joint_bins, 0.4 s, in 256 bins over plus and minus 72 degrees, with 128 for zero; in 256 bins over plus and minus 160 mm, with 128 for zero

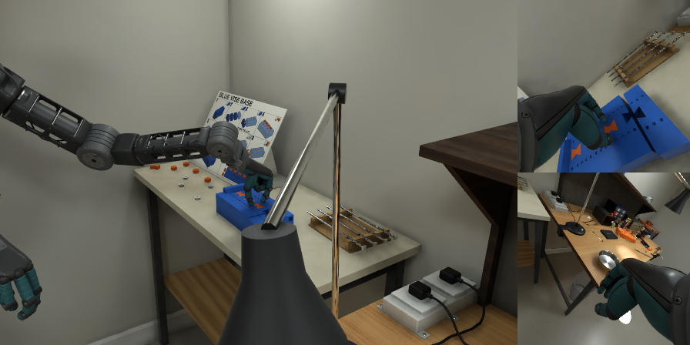R joints 48 38 -64 122 25 -92 71, 487 -89 126, 1 3 -100, 100 -6 1, 18, tips 15 30 124, 23 63 126, 6 63 126, -10 41 66. L joints 38 33 -10 65 0 -81 48, 633 568 76, -8 9 -99, -55 -83 -3, 13, tips 14 -26 124, 15 -64 126, 6 -44 73, -10 -40 66. Torso joints 428. Base. Camera 1098 -532 595, -36 87 -34, 92 39 0

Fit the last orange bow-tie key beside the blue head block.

128 128 128 128 128 128 128 46 128 128 128 128 128 128 128 128 128 128 128 128 128 129 129 131 129 126 127 47 129 132 128 128 124 128 128 129 128 128 128 128 128 128 128 128
